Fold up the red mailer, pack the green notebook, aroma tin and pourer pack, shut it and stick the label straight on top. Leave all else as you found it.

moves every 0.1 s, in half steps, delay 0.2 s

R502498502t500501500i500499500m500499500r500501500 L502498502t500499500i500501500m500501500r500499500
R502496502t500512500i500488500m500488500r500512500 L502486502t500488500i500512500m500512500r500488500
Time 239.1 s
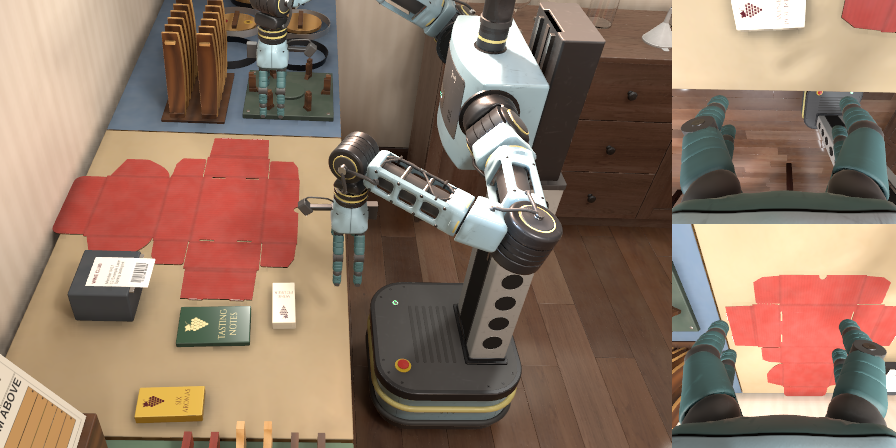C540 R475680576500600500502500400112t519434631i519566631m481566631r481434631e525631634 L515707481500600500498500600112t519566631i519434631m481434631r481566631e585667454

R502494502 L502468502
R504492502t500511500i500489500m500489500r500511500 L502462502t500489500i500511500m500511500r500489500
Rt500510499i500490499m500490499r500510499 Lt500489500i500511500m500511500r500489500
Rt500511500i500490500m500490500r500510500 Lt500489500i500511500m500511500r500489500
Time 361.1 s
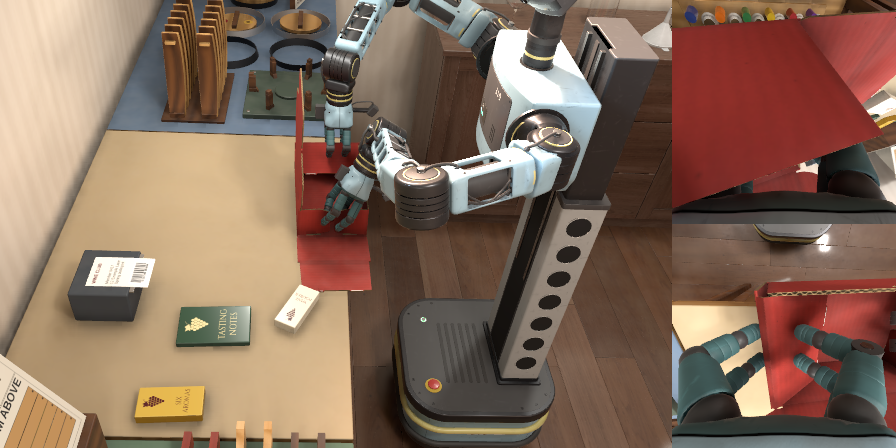C540 R512720583500600493506493400028t519473622i519517619m481518621r481474623e546641650 L510731532453583471511473404000t518509629i519495627m481500623r481513630e545666474

Rt500505490i500502493m500501492r500509488 Li500510495m500504499r500481490
Rt500500496i500505498m500506498r500502494
Rt500498500i500506501m500507502r500499499 L502512500500500500500
Ri500508504m500507503r500499499
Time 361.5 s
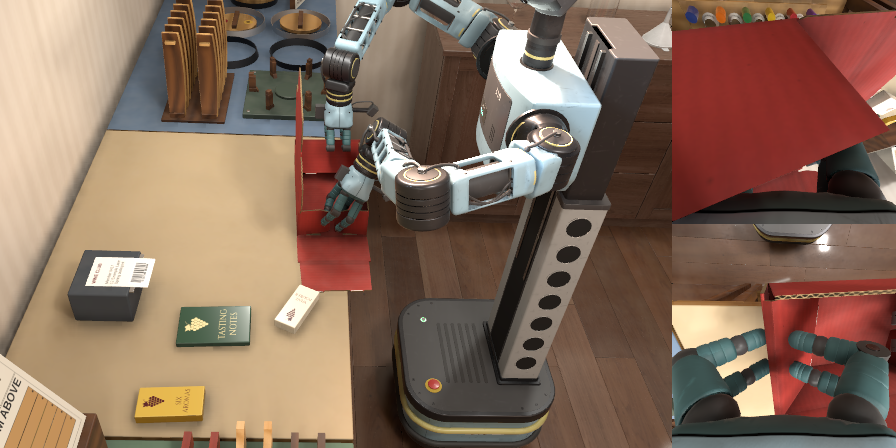C540 R512720583500600493506493400017t519479609i519512605m481514606r481480610e546641651 L510731532453583472510473404000t518509629i519495626m481499624r481513630e546666474

R502500494t500499500i500508504m500506502r500500499
R502506496i500503502m500502501r500501499
R500522496i500497498m500498499
R500536496504498500500t500498501i500500498m500502499r500497501
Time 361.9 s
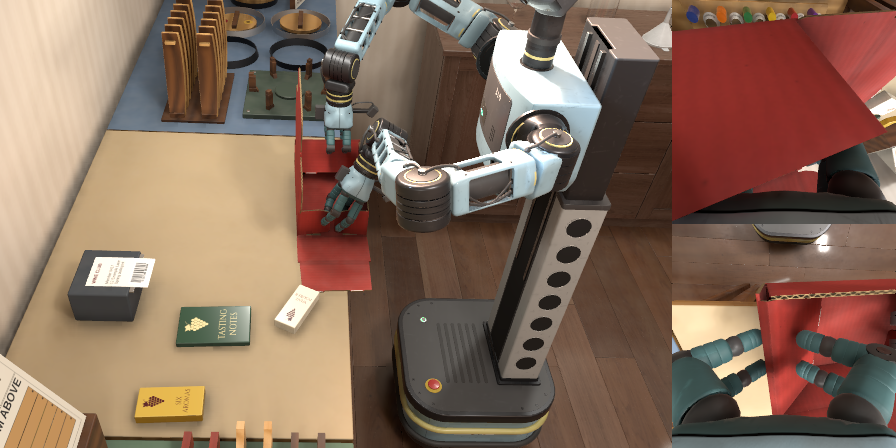C540 R512720583500600493506493400028t519475610i519519608m481520609r481475611e546641650 L510731532452583472510474404000t518509629i519495626m481499624r481512630e546666474

R500542496510498502500t500497502i500504501m500505501
R500538494514498501500t500500499i500505501m500504500r500500499
R500534492t500502499i500500501m500499500r500502499
R502530494508500502500t500506497i500492498m500491497r500509496
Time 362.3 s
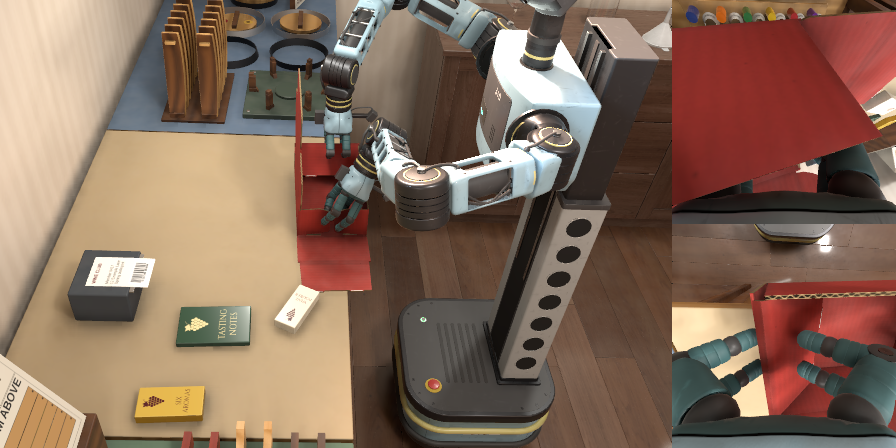C540 R512725583501600494506494400032t519472612i519520607m481522608r481472612e545643649 L510731532452583471510473404000t518509629i519495626m481499624r481512630e545666474

R502530498t500511494i500484492m500483491r500517491
R502530502t500517490i500480486m500479485r500525484 Lm500507498r500482492
R502530502m500483487
R502528500t500508497i500491495m500492495r500514493
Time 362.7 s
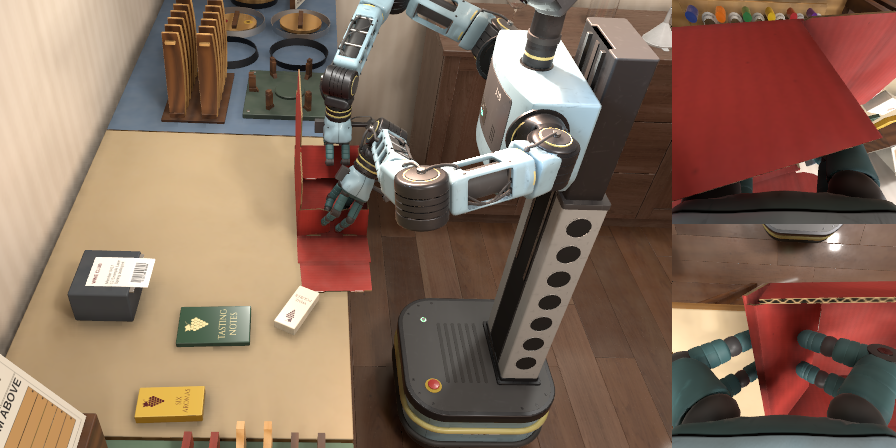C540 R511729583500600499507500400026t519475610i519517607m481517607r481475610e543645646 L510731532452583471510473404000t518509629i519495626m481498624r481512630e545666474

Rt500505497i500495502m500495502r500507499e496502490
Rt500501499i500499504m500499504r500503501 Li500509496m500507496r500481491
R502516496502498498500t500499500i500501505m500501505r500500503
Rt500498501i500503505m500503505r500498503
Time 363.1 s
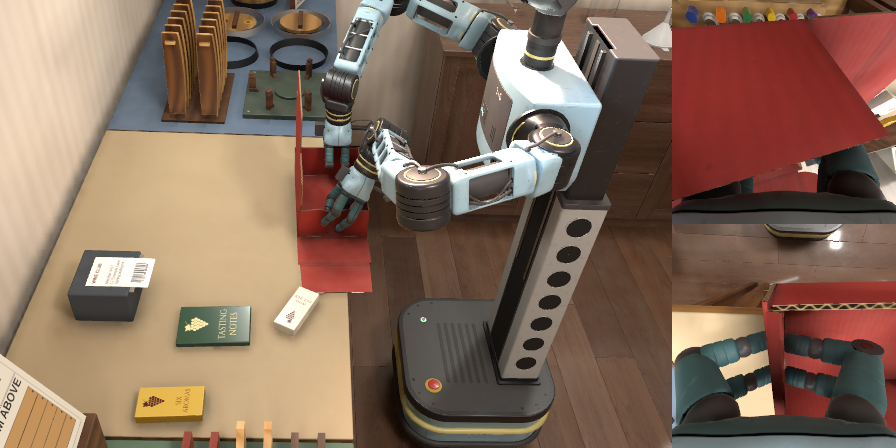C540 R511732584499600499506499400005t519485606i519506600m481506601r481486603e543645647 L510731532452583472510473404000t518509629i519496626m481498625r481512630e545666474

Rt500497501i500503503m500503503r500498502 L500508500
Rt500497502i500503502m500503502r500498502
Ri500503501m500503501r500498501
Rt500498501i500502501r500498501
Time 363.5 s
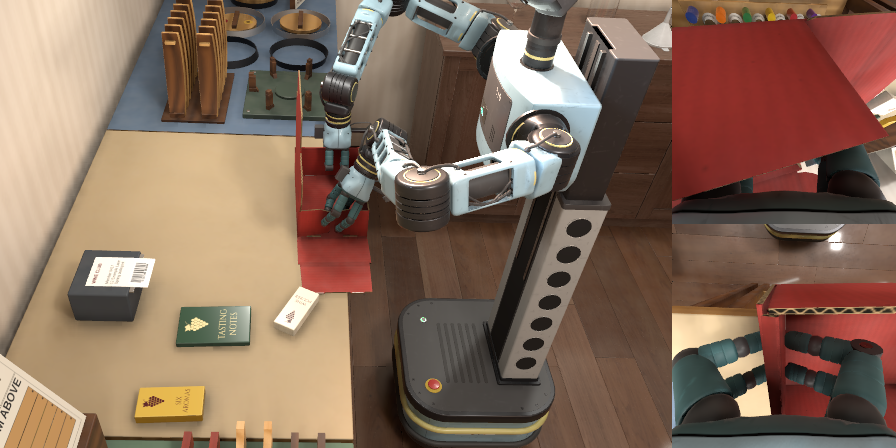C540 R512733584500600500507500400010t519482607i519508606m481509606r481483607e543646645 L510731532453583472510473404000t518509629i519496626m481498625r481512630e545666474

Ri500502501m500502501
Ri500502502m500502502r500499501 Lm500508496r500482491
hold
Rr500499501
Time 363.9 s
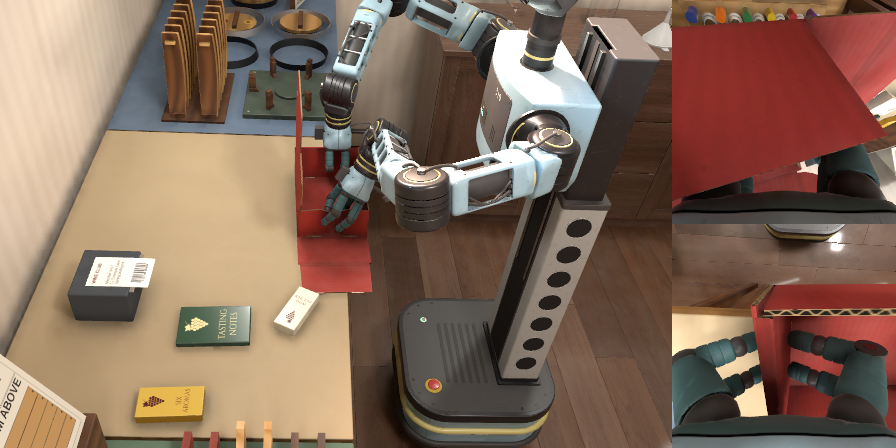C540 R512734584500600500507500400015t519480609i519511607m481511607r481480608e543646645 L510731532452583472510473404000t518509629i519496626m481498625r481512630e545666474

hold
Rm500501500
R500502500
R500508498506500500500i500502500m500502500
R500514496510502502500t500505500i500500501m500503500r500504500
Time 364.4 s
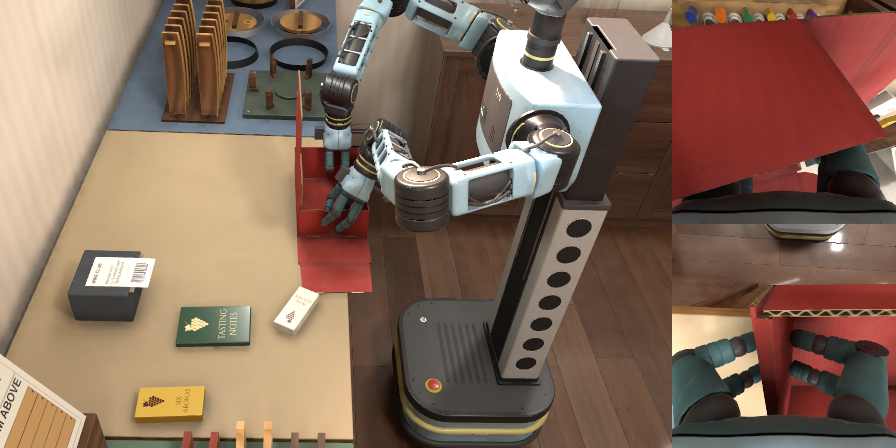C540 R512734584500600500507500400017t519480609i519512609m481513609r481480609e543646645 L510731532452583472510473404000t518509629i519496626m481498625r481512630e545666474

R498514498 Lm500509495
R498510500500500500500t500501499i500498499m500498499r500502499
R498508502494500500500t500503497i500493495m500492496r500506496
R498506502492500498500t500506495i500489491m500487492r500510493
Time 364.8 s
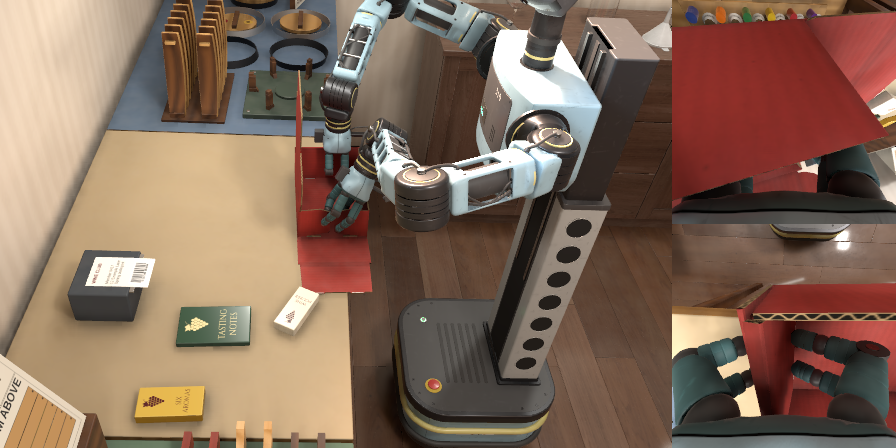C540 R511735584499600504506504400015t519482609i519513609m481515609r481481609e542646643 L510731532452583472510473404000t518509629i519496626m481498625r481512630e545666474

R498504502t500506496i500490493m500490493r500509494
Rt500505498i500493496m500493496r500508496
R500500498498500500500t500503499i500496499m500497499r500505498
R500500498t500504499i500496499m500496499r500506498
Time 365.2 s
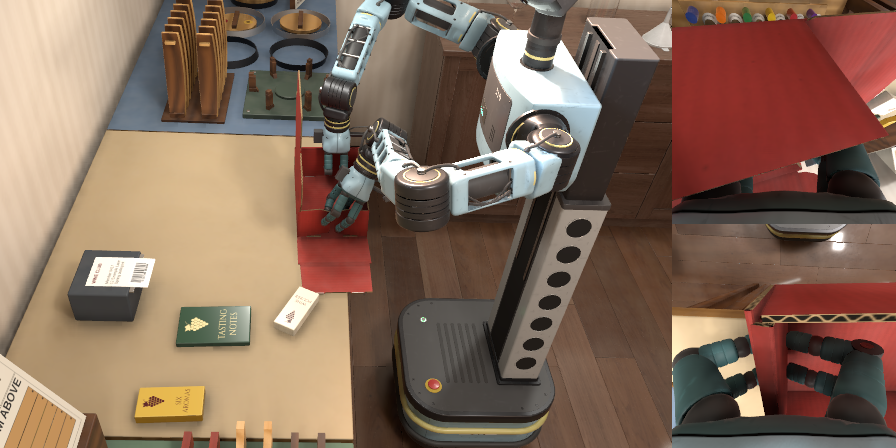C540 R511736584500600501506501400008t519484607i519508606m481508605r481484606e542647645 L510731532453583472510473404000t518509629i519496626m481498625r481512630e545666474

Rt500508495i500490493m500490493r500512493
Rt500511492i500486487m500486487r500517487
Rr500516488 Li500508497
Ri500487488m500488488
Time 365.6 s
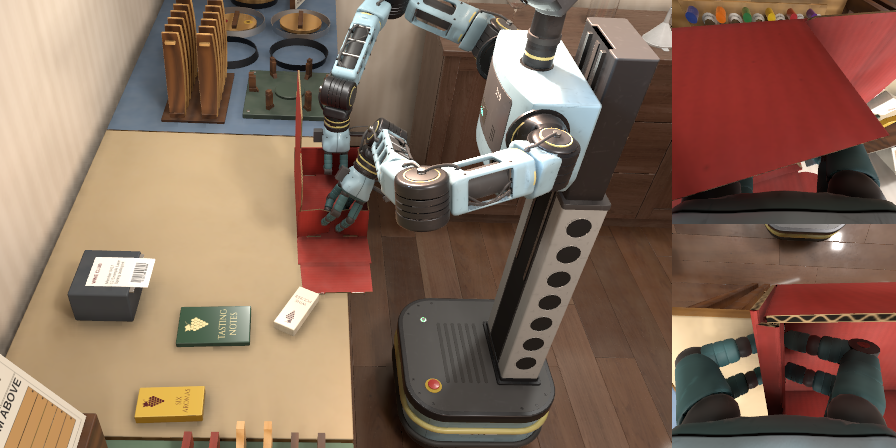C540 R511736584500600500506500400003t519486606i519505606m481506605r481486606e542647645 L510731532453583471510473404000t518509629i519496626m481498625r481512630e545666474

Ri500488489
hold
Lm500510494
hold
R500504496t500507495i500490492m500490492r500512492
R500510496t500505496i500493494m500492494r500510494
R500518496t500504497i500494496m500494495r500508495
R500524496t500504498i500495497m500495496r500507496
R500530496t500503498i500495496r500507496
R500536496500498500500i500496497m500496498r500506497
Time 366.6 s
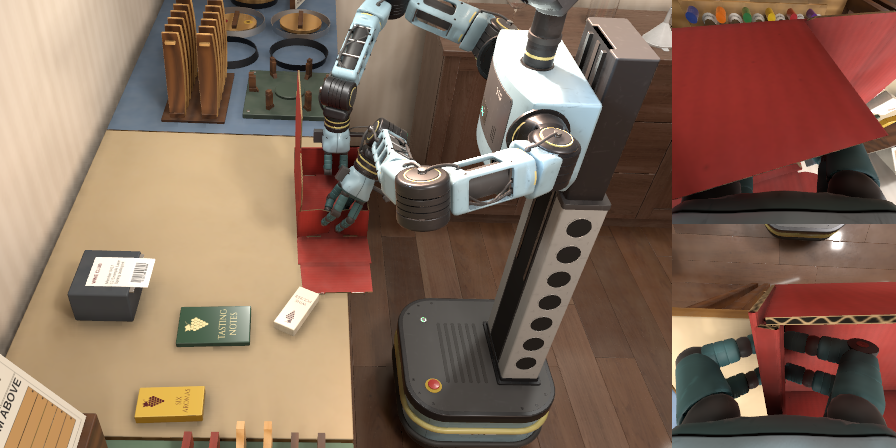C540 R511737584500600500506500400004t519485606i519505605m481506605r481486606e542647645 L510731532453583472510473404000t518509629i519495626m481498625r481512630e545666474

R500538496i500497498m500497499r500506498
Ri500498500m500498500r500506499
R502524498t500503498
Rr500506499
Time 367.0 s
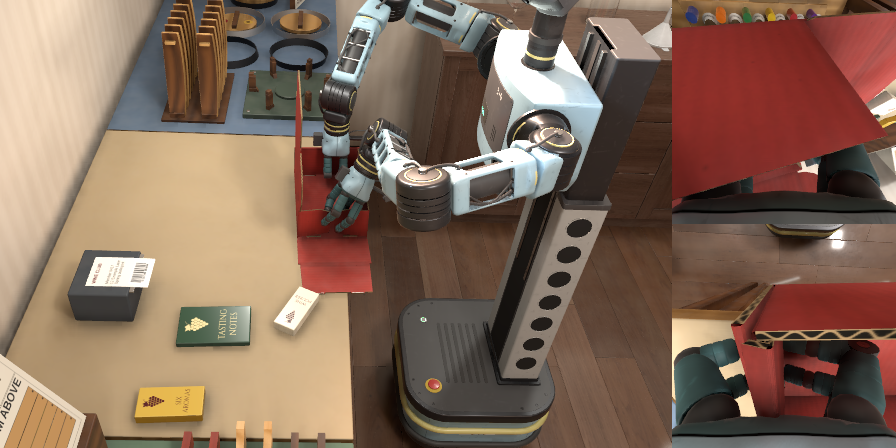C540 R511739584499600500506500400004t519485607i519505603m481505603r481485604e541649644 L510731532453583472510473404000t518509629i519495626m481498625r481512630e545666474

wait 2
R502516498t500502499i500499500m500499500r500503499
R502510498t500501500i500500499m500500499r500500499
R502502498t500498500i500502500m500502500r500498500
R502496498t500496500i500504500m500504500r500496500
R502496494t500496500i500504500m500504500
R502500492t500497500i500503500m500503500
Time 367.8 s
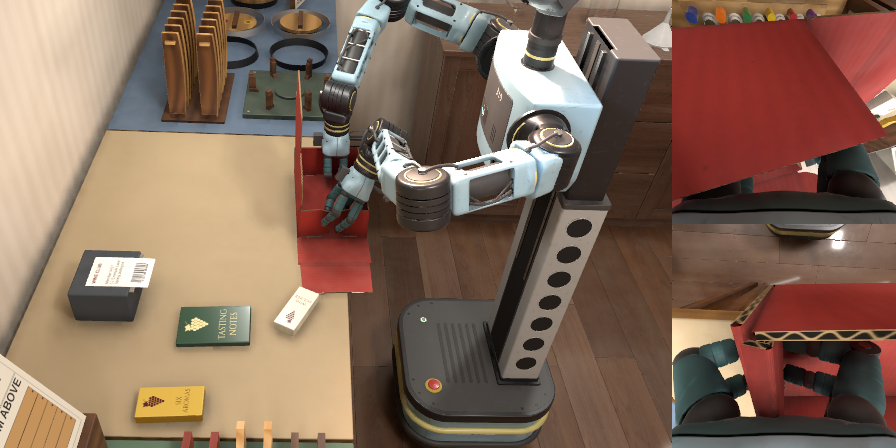C540 R511739584499600500507500400006t519483607i519506603m481506603r481483605e541649645 L510731532453583471510473404000t518509629i519496626m481498625r481512630e545666474

R502504492r500499500
R502510496r500499500
R502514498 Lm500511494r500482492
R502516498
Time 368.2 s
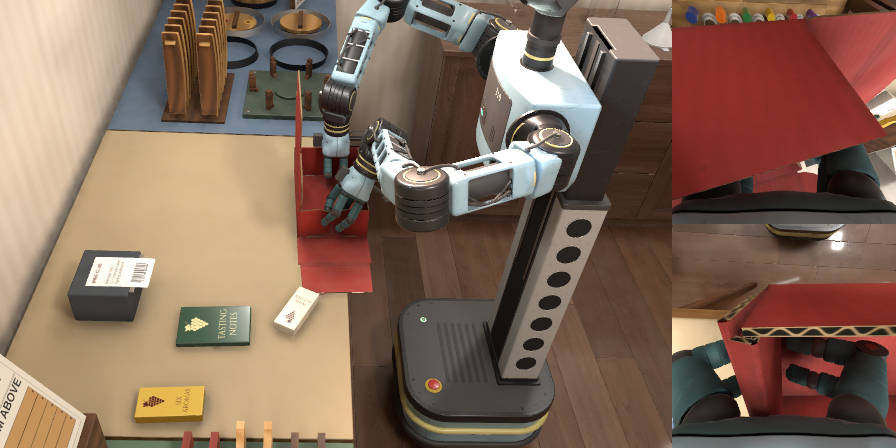C540 R511739583500600500507500400014t519479607i519509603m481510603r481479605e541649644 L510731532453583471510473404000t518509629i519496626m481498625r481512630e545666474

R502518498t500501499r500501500e496504490
R502520500
R502524500r500502500
R500526502
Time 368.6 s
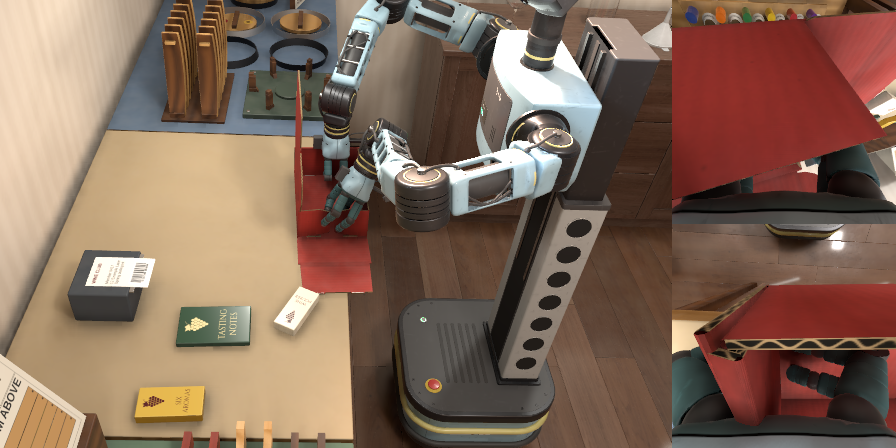C540 R511740583499600500507500400015t519478607i519510603m481510603r481478605e541649643 L510731532453583471510473404000t518509629i519496626m481498625r481512630e545666474

R500524502t500502498r500503499
hold
Rt500503498r500504499
hold
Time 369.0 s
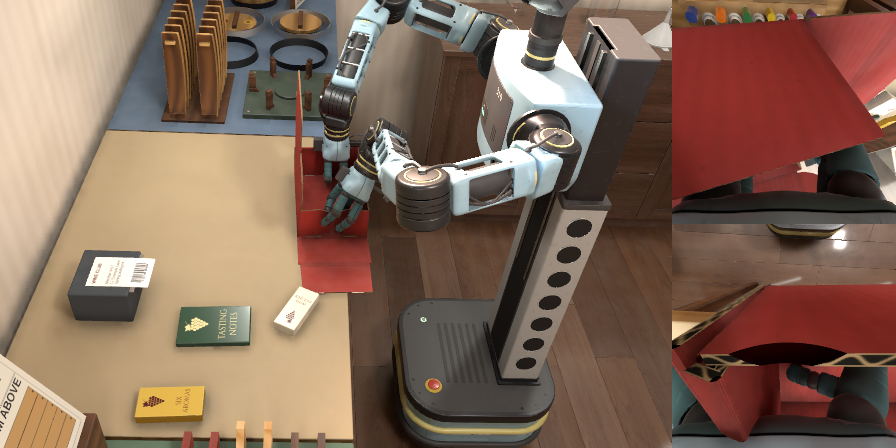C540 R511741583499600502507502400016t519477607i519510603m481510603r481478606e540649642 L510731532452583472510473404000t518509629i519495626m481498625r481512630e545666474

Rr500505499
Rt500504497
R502522502 Lt500492497m500511493
R502524502r500505499
R502526502r500506498
R502528502t500504497
hold
Rt500505497r500506498
Rr500507498
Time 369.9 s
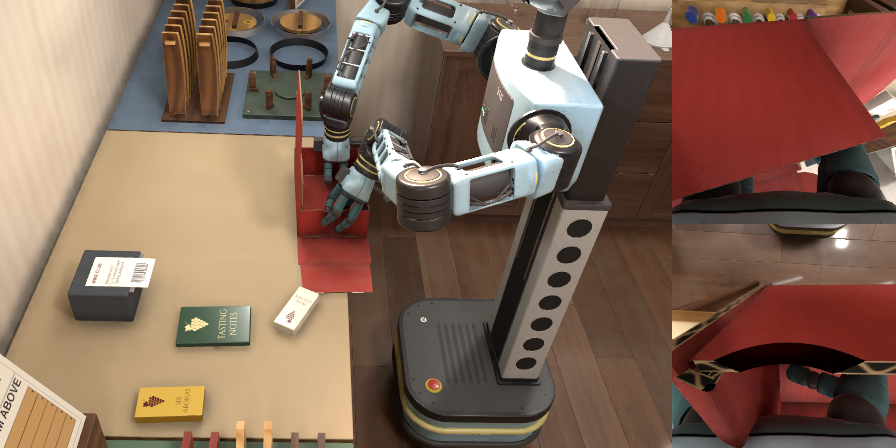C540 R511741583498600503507503400016t519478607i519510603m481510603r481478606e540649642 L510731532452583472510473404000t518510629i519496626m481499625r481512630e545666474

hold
Rt500505496
hold
R500526500t500501499i500511503m500511503r500503502
R500510502t500499501i500514505m500513505r500501505
R500492504t500498502i500513505m500513505r500499506
R500474506t500497503i500509504m500509504r500498506
R498458508t500497503r500498504
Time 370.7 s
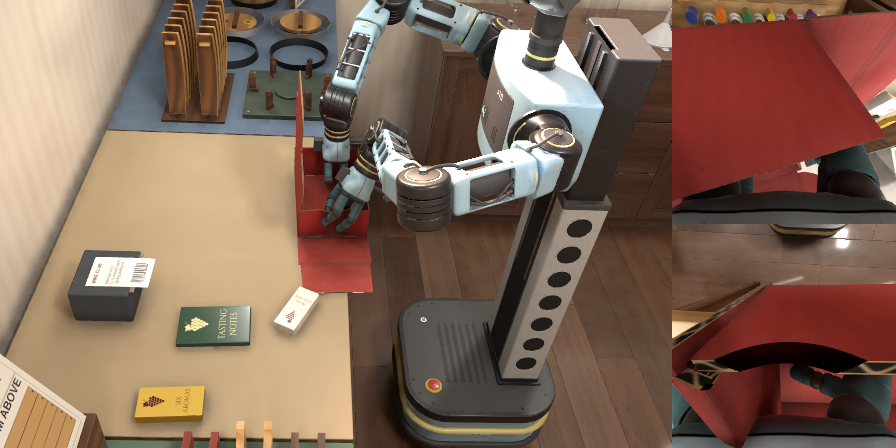C540 R511741583499600503507503400022t519478607i519516606m481516605r481478608e540649642 L510731532452583472510473404000t518510629i519496626m481499625r481512630e545666474

R498444510t500497503i500503502m500503502r500497503
R500444508t500499500r500498499e515472517 Li500507498m500511493
R500460504r500499497
R500478502
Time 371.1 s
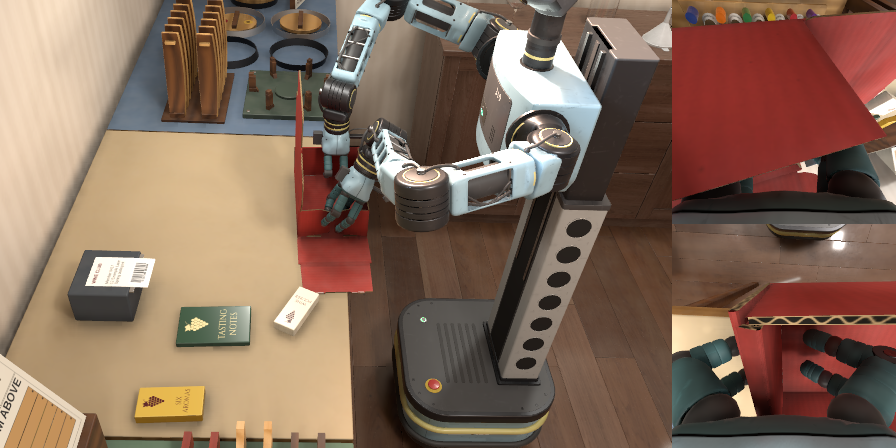C540 R511735584499600500507501400035t519474611i519525610m481525610r481475614e543646646 L510731532453583471510473404000t518510629i519496626m481499624r481512630e545666474

hold
hold
Rr500499499
hold
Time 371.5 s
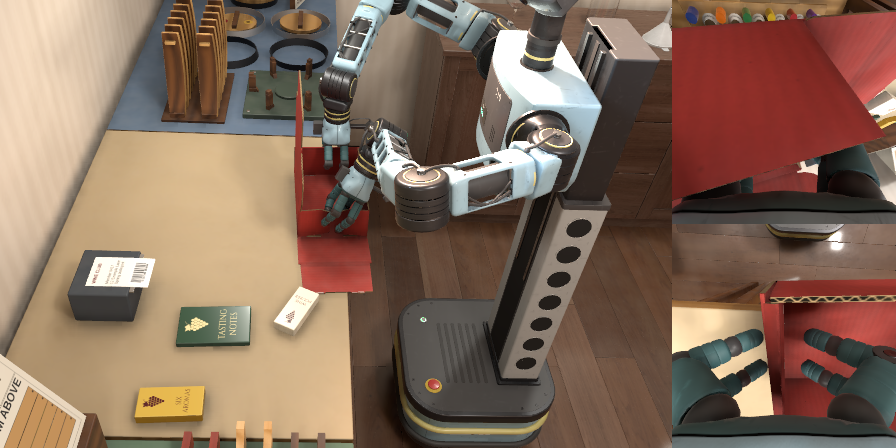C540 R511731584499600500507500400035t519474610i519525610m481525610r481475611e543644646 L510731532453583472510473404000t518510629i519496627m481499624r481512630e545666474

hold
hold
R502502502
hold
hold
R500500502
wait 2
Lt500494498i500503499m500508496r500485494
Lt500508503i500488505m500492505r500501502
Lt500527507i500467509m500468512r500524506
Lt500546504i500452507m500449510r500543504
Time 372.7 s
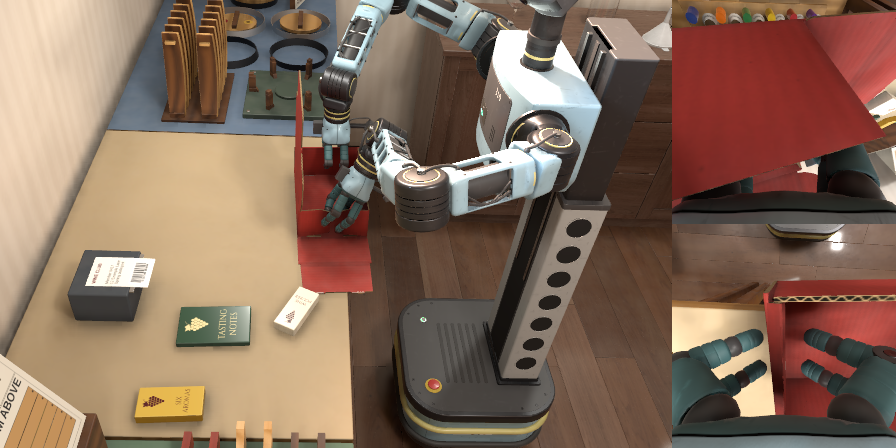C540 R511731585500600500507500400035t519474610i519525610m481525610r481474610e543644646 L510731532453583472510473404000t518510630i519496627m481499625r481512630e545666474

Lt500546499i500455503m500444503r500545501
Li500455501m500460497r500536496
Lt500516496i500454499m500476495r500521495
Li500452495
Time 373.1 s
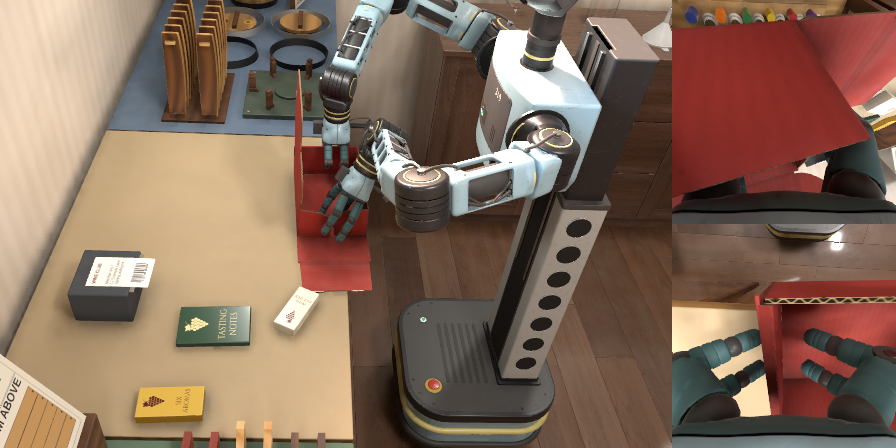C540 R511730584499600500507500400035t519474610i519525610m481525610r481474610e543644646 L510731532453583472510473404060t518556634i519480634m481451635r481551636e545666474

Li500448490
Li500446486
Li500443482
Li500441477
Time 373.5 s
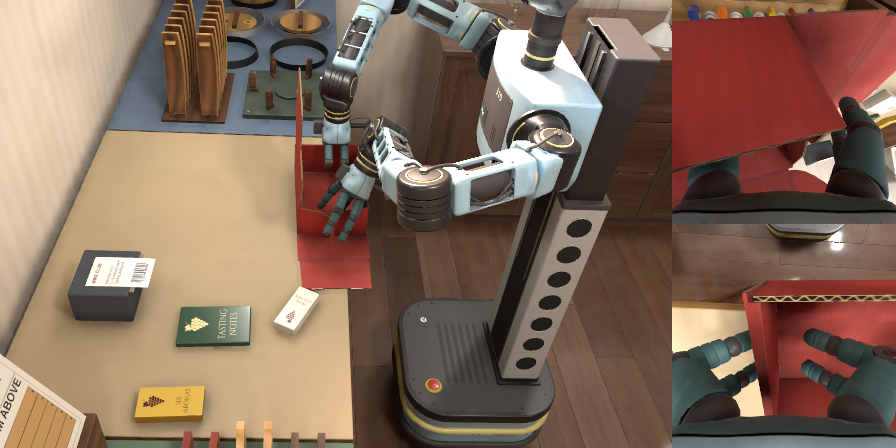C540 R511731585499600500507500400035t519474610i519525610m481525610r481474610e543645646 L510730532452583473510474404083t518566631i519467636m481435632r481565631e546666474

Li500444475
Li500448473
Rr500501499 Li500449470
Rt500501499 L504504506i500459472
